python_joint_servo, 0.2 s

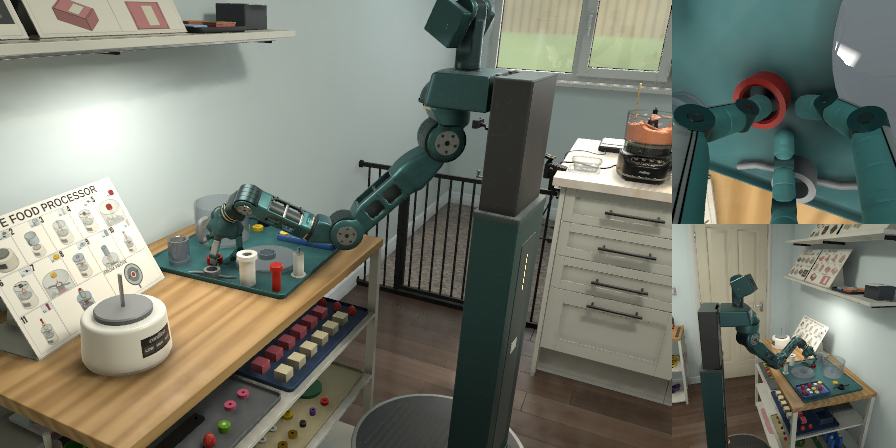R joints -40 39 78 -39 -76 -134, 585 298 23, 26 0 -97, -95 18 -26, 25, tips 0 -20 152, 17 10 152, -20 12 153. Torso joints 552. Base. Camera -502 1383 699, 51 -79 -35, -83 -55 2
arm.servo_j([-0.690, 0.672, 1.362, -0.675, -1.335, -2.338])
arm.gripper.move(0.025)
arm.move_thumb(0.000, -0.020, 0.152)
arm.move_index(0.017, 0.010, 0.152)
arm.move_middle(-0.020, 0.012, 0.153)
torso.move(0.552)
base.move(0.000, 0.000, 0.000)

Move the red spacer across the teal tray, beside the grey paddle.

arm.servo_j([-0.689, 0.666, 1.357, -0.677, -1.326, -2.331])
arm.gripper.move(0.030)
arm.move_index(0.022, 0.013, 0.155)
arm.move_middle(-0.020, 0.011, 0.153)
torso.move(0.571)
